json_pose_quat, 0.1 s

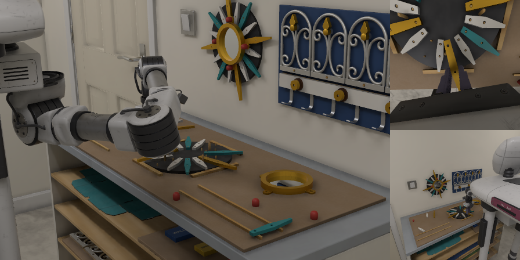R 539 17 59, 0 0 -100, 34 -94 0, 18. Base. Camera 9 -1400 569, 40 87 -29, 91 -42 -3
{"arm": {"position": [0.539, 0.017, 0.059], "rotation": [0.002, -0.985, -0.172, -0.002], "gripper": 0.018}, "base": [0.000, 0.000, 0.000]}

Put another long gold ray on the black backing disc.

{"arm": {"position": [0.538, 0.015, 0.056], "rotation": [0.002, -0.985, -0.174, -0.001], "gripper": 0.000}, "base": [0.000, 0.000, -0.001]}
